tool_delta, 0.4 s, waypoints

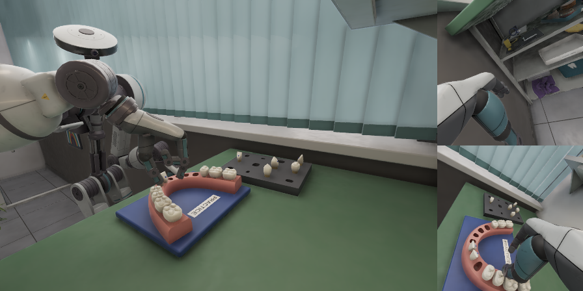R -128 211 453, 5 100 -2, 91 -3 41, 17, tips 21 32 153, 23 84 155, 9 55 87. L -246 576 1032, 0 100 0, -94 0 34, 119, tips 21 14 152, 30 -130 154, 6 -130 154. Base. Camera 1423, -1 30 95, 100 4 0

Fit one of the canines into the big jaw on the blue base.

R526643504504495537501t500499500i500500500m500500506 L500500501500500500500i500500500m500500500 B500500500
